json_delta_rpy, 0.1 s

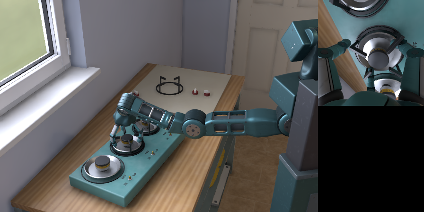R 422 551 95, 14 1 -99, -99 -8 -14, 104, tips 0 -62 153, 52 30 153, -51 30 153. Base. Camera -919 665 1004, 85 -17 -49, -20 -98 -1

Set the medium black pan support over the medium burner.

{"arm": {"grip": 0.76, "middle": {"middle_x": -1.2, "middle_y": 0.4, "middle_z": -0.7}}}
